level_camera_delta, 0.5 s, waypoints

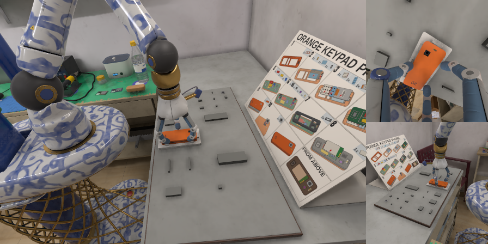R -66 401 434, 0 100 0, 4 0 -100, 64, tips 0 -40 146, 35 20 147, -34 20 146. Base. Camera 453, -8 63 77, 99 12 0

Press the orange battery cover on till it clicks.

R500495500500500500501t500500500i500500500m500500500 B500500500
